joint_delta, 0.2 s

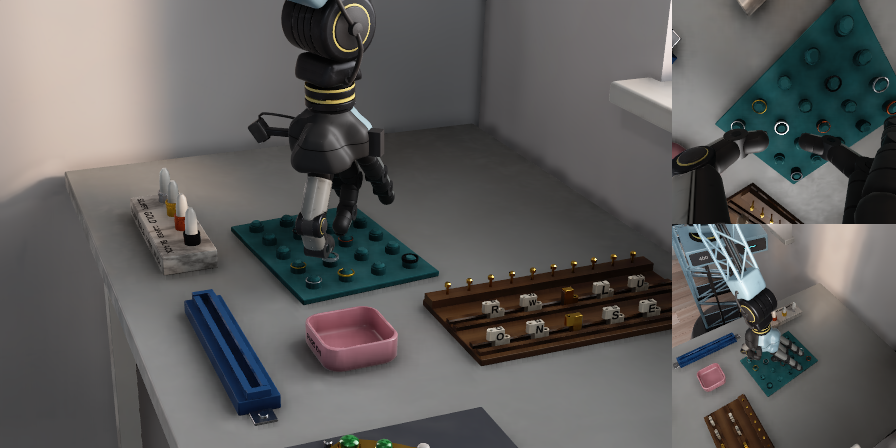R joints 16 39 22 117 -29 26 -31, 640 27 821, 3 3 -100, 53 85 4, 36, tips 0 -31 157, 30 125 157, 0 28 160, -30 124 157. Torso joints 485. Base. Camera 376 -1213 1390, 19 90 -40, 98 -21 0

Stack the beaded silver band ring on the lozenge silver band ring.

R491512489500493487507491t500505501i500500500m500495500r500500500 B500500500
